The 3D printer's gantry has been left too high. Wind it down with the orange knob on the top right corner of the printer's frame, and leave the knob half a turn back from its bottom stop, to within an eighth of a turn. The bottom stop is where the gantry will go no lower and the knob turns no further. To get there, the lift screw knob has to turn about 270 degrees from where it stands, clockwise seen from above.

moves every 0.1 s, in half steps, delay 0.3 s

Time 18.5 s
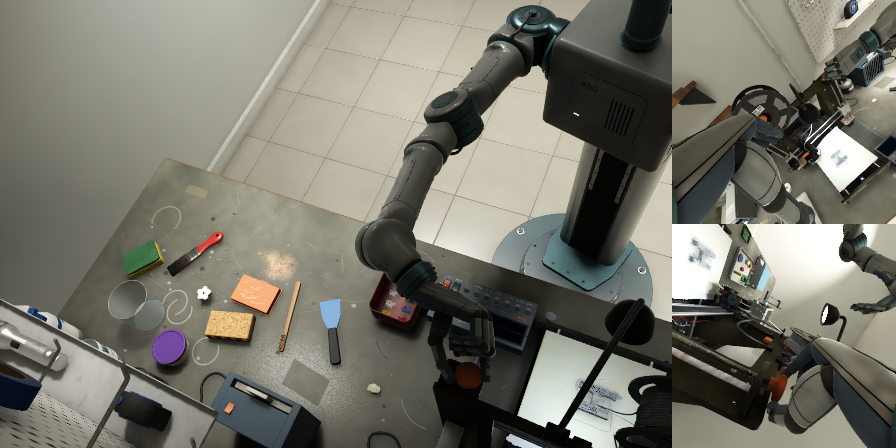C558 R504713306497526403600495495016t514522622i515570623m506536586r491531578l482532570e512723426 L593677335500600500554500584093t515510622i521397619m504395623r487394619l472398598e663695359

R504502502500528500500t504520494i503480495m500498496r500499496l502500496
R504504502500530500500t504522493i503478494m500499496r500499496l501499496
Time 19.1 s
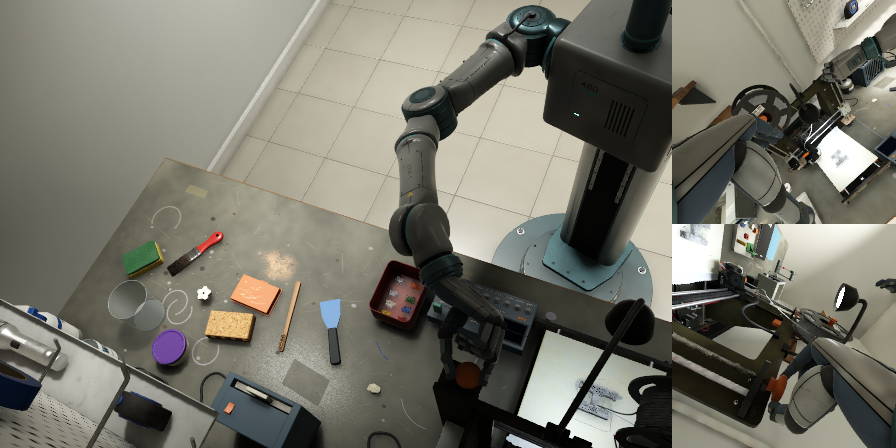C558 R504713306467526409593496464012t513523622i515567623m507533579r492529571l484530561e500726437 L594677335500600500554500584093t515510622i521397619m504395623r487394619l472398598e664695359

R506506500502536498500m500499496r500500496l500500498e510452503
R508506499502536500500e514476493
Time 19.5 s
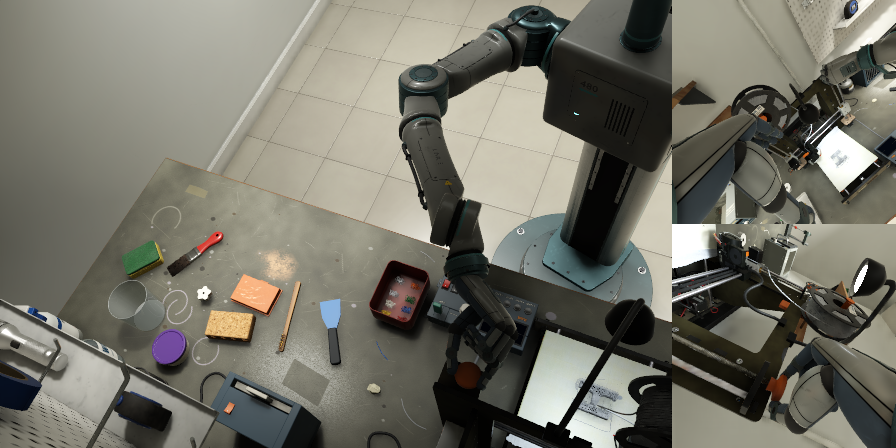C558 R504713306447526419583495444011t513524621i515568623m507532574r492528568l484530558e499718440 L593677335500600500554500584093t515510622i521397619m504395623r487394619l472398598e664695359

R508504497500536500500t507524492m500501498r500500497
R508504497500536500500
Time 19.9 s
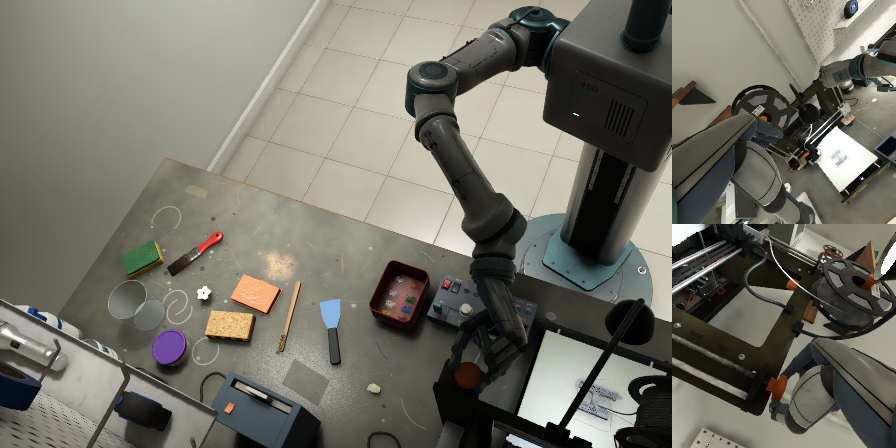C558 R504713306428526436565495425011t512524621i515568623m507532571r492528565l483531556e503714438 L593677335500600500554500584093t515510622i521397619m504395623r487394619l472398598e663695359

R508504497502530500500
R506506500500528500500
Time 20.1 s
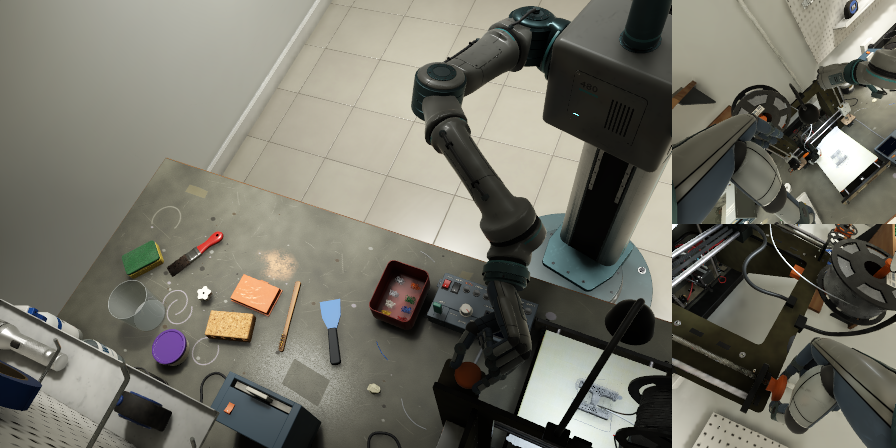C558 R504713306420526445555494417011t512524621i515568623m507533570r492528565l483531556e506712435 L593677335500600500554500584093t515510622i521397619m504395623r487394619l472398598e663695359

R506504500500526500500
R508504499502522500500
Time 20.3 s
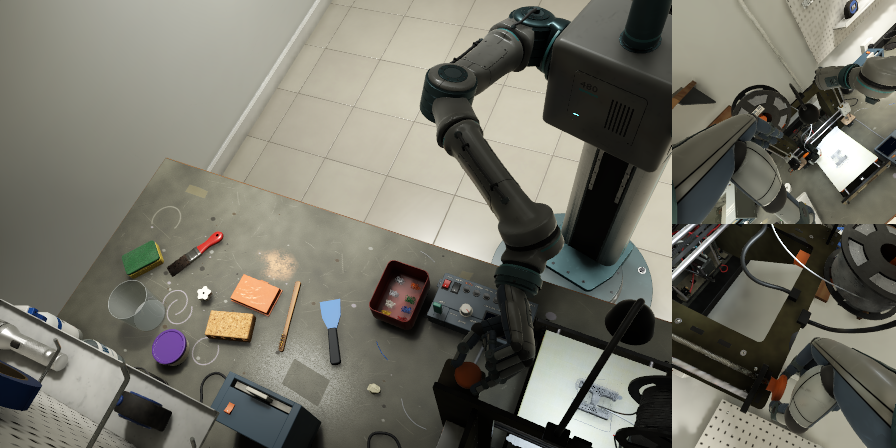C558 R504713305414526455545495411011t513524622i515568623m507533570r492528564l483531556e510710431 L593677335500600500554500584093t515510622i521397619m504395623r487394619l472398598e663695359

Rt508524492
R506504502500504500500
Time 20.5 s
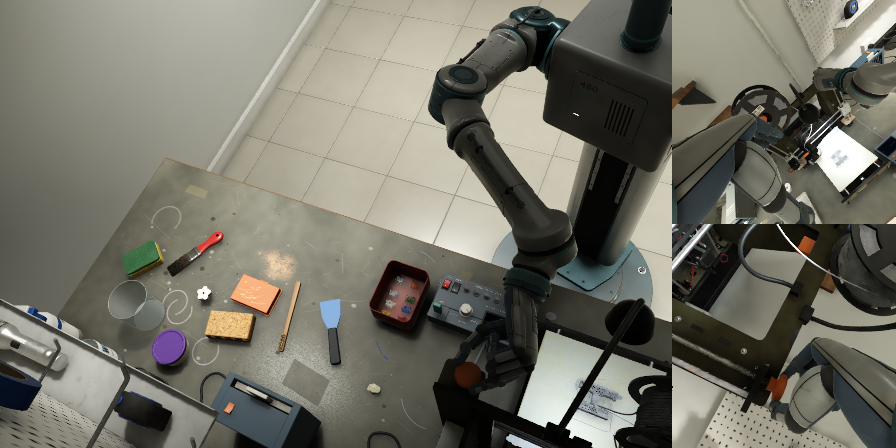C558 R504713306410526466534494406011t512525621i515568623m507533570r492528564l483531556e516709427 L593677335500600500554500584093t515510622i521397619m504395623r487394619l472398598e663695359

hold
hold
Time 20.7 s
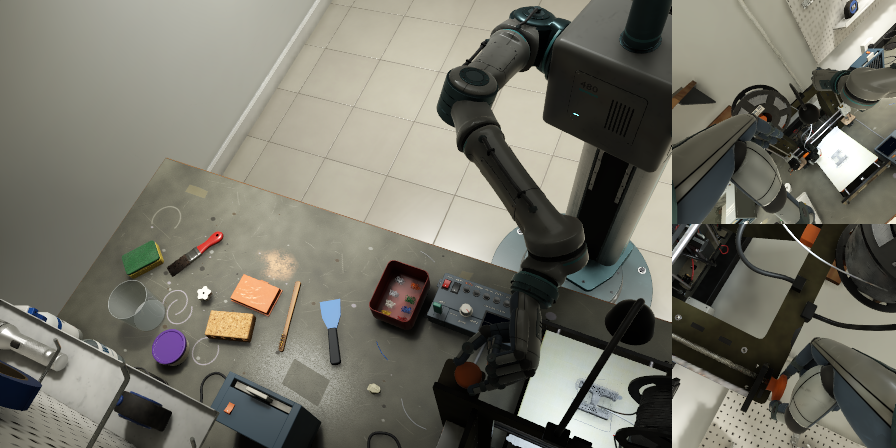C558 R504713305408526470530495405011t513525621i515568623m507533570r492528564l483531556e519708426 L593677335500600500554500584093t515510622i521397619m504395623r487394619l472398598e663695359

R506504502t506518494i503480495
R506502502t502506499i501493499r500500499
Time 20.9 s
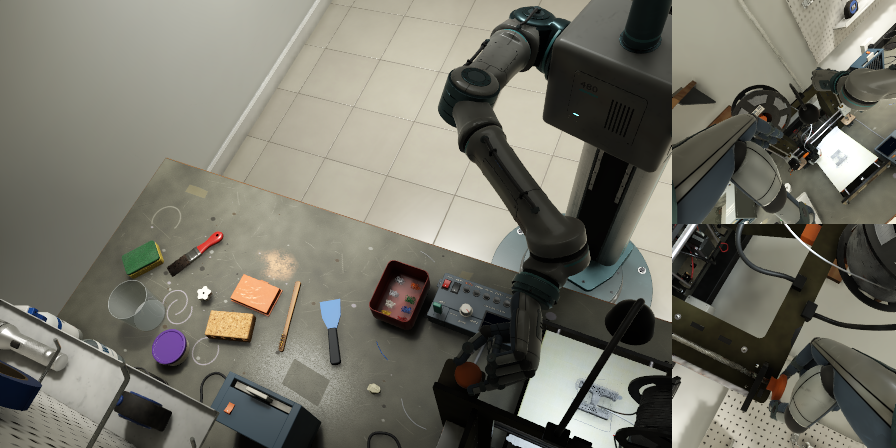C558 R504713306408525470529495405011t513525622i515569623m507533570r492528564l483531556e519708426 L593677335500600500554500584093t515510622i521397619m504395623r487394619l472398598e663695359

R506500502t500499500i500501500r500499500
R506498502502498500500t500497500i500503500r499500500
R502496504502486500500t500495500i500504500r500500499
R498496504500472500500t502491500i500509500m500500506r500501505l500500506
R492498507500458498500i500507500m500501505r500501506l500500505
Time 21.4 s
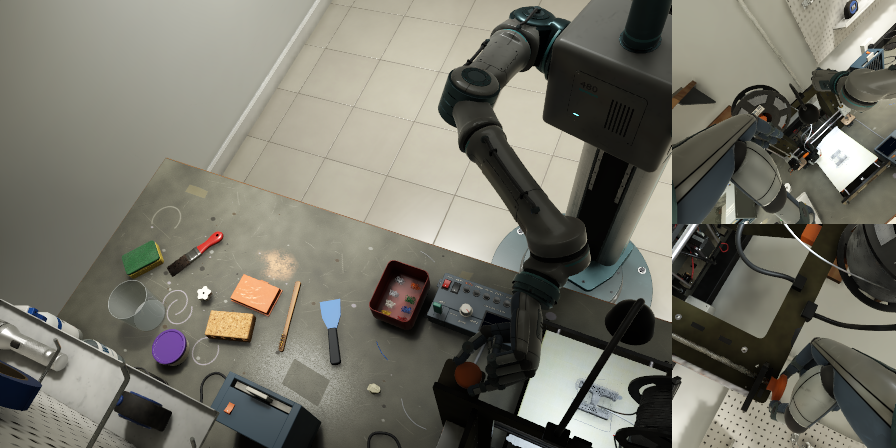C558 R504713306408525470529495405012t512524622i515570623m507533570r492528565l483531556e519708426 L593677335500600500554500584093t515510622i521397619m504395623r487394619l472398598e663695359

R492498507500446498500t502496500m500502511l499501507
R490498507500444500500t501500500m500501506r499502506l500500507
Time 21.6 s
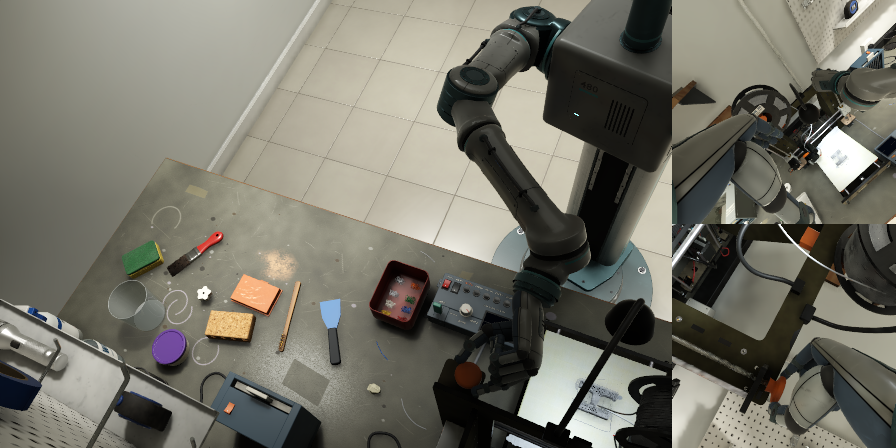C558 R505713306410526464536496407017t512521622i515573623m507533571r492528565l483531556e514709429 L594677335500600500554500584093t515510622i521397619m504395623r487394619l472398598e663695359

R492498507500448500500m500501503
R494498504500450500500m500501503r500502505l500501506e470530524
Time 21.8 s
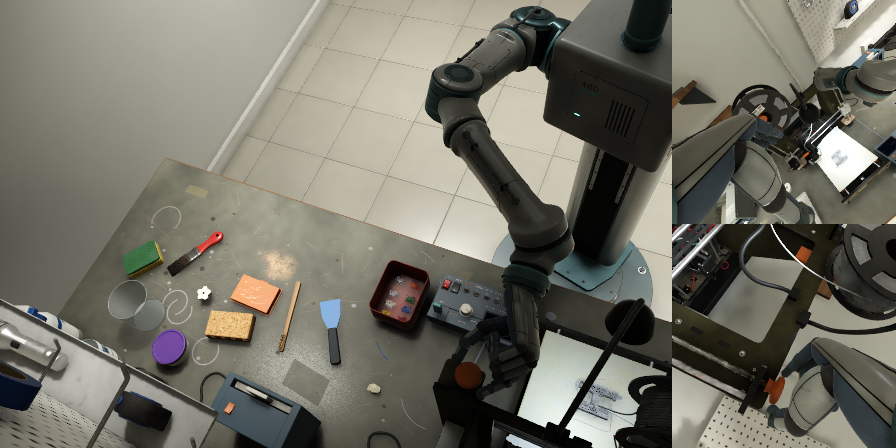C558 R505713306418526449552495415026t514515622i515578623m507533575r492529570l483531561e507712434 L594677335500600500554500584093t515510622i521397619m504395623r487394619l472398598e663695359

R494496502498454500500r500501503l500501505
R490498503498458498500l500501502
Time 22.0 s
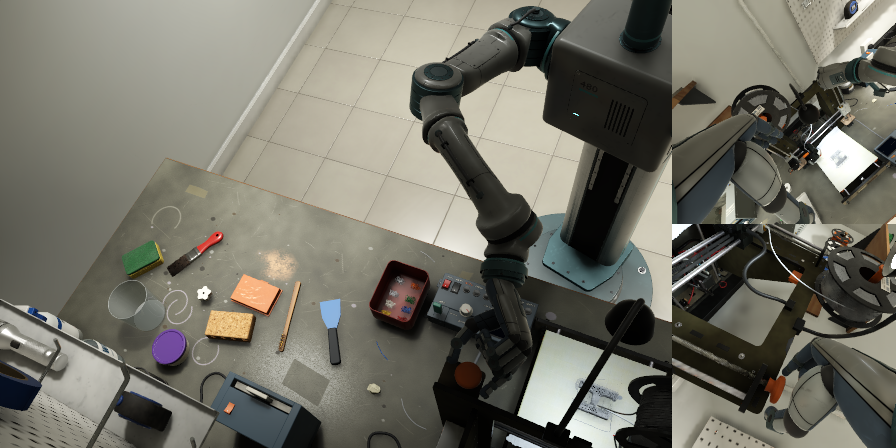C558 R504713306430526433568496427026t515515622i515579623m507534580r491530573l482531565e502714438 L593677335500600500554500584093t515510622i521397619m504395623r487394619l472398598e663695359

R490498501500462498500m499501503r500500501l500501502
R492500501500458500500m499501503
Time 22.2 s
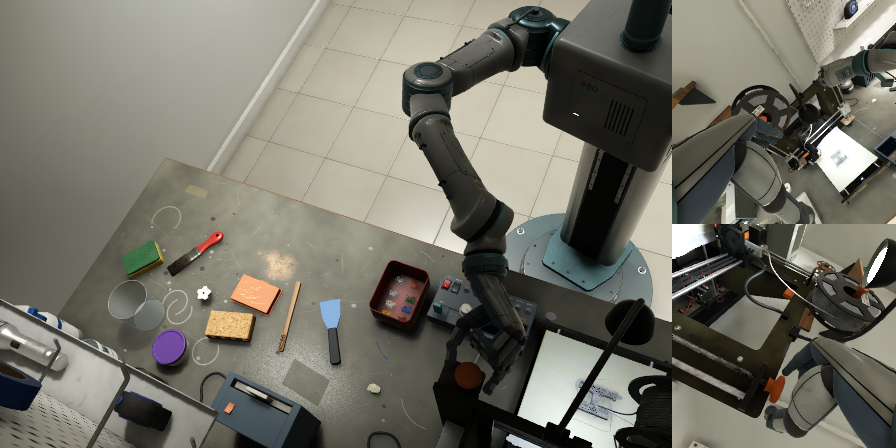C558 R505713306443526422580496440026t515516622i515579623m507534581r491531576l482531568e500718440 L594677335500600500554500584093t515510622i521397619m504395623r487394619l472398598e663695359

R494502500500452500500
R492504499498450500500m500501503
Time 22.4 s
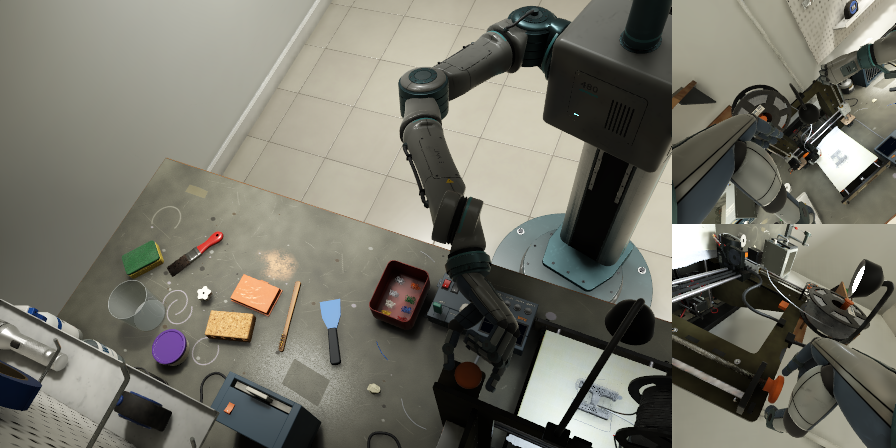C558 R504712306452526416586495450026t515516622i515579623m507535583r491531578l482532569e499720440 L594677335500600500554500584093t515510622i521397619m504395623r487394619l472398598e663695359

R494502498498456502500m500501502
R498502498498466502500
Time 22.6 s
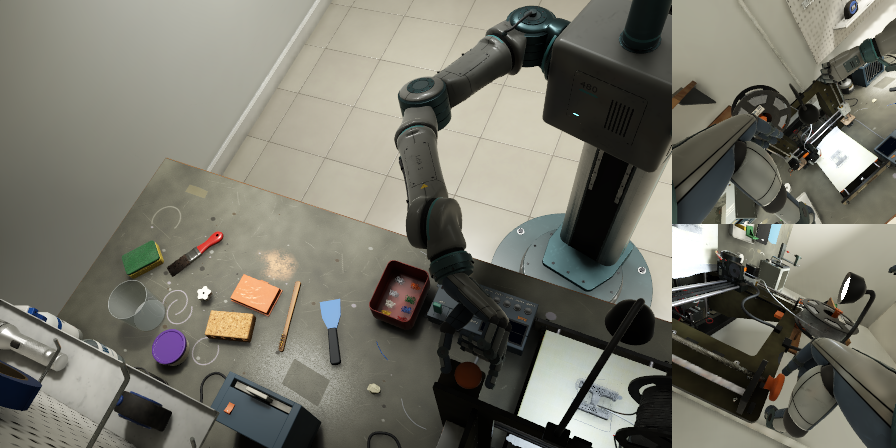C558 R504712306465527410593495463026t515516622i515579623m506535584r491531578l482532570e500725438 L593677335500600500554500584093t515510622i521397619m504395623r487394619l472398598e663695359

R500500502498480500500
R502500502500494500500
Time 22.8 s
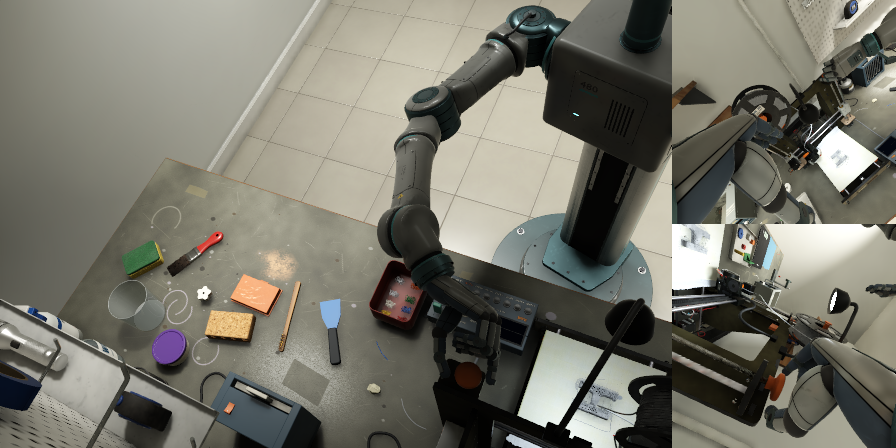C558 R503713306487526404599494485026t515516622i515579623m506536586r491531578l482532570e507725430 L593677335500600500554500584093t515510622i521397619m504395623r487394619l472398598e663695359

hold
R496502500
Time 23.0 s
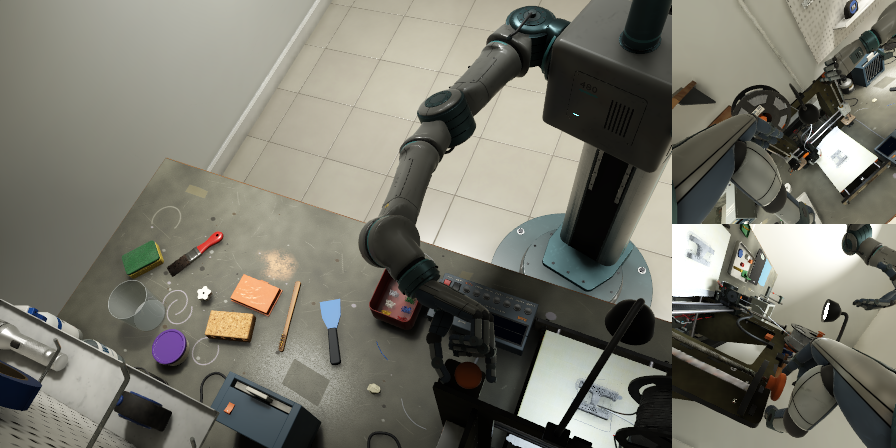C558 R503713306496526403600495495027t515516622i515579623m506536587r491531578l482532570e511723427 L593677335500600500554500584093t515510622i521397619m504395623r487394619l472398598e663695359

Rt500504500i500495500
R500500500
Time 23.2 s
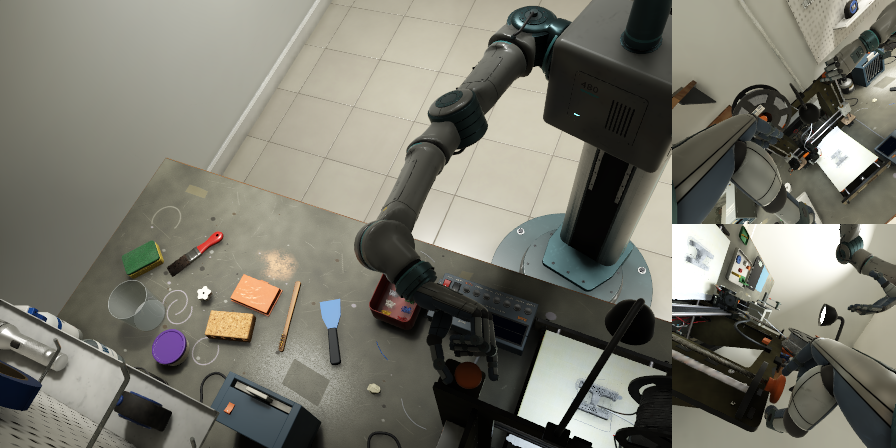C558 R504713306499525403600495498027t515516622i515579623m506536587r491531578l482532570e513721425 L594677335500600500554500584093t515510622i521397619m504395623r487394619l472398598e663695359

R504498500i500495500
Ri500495500
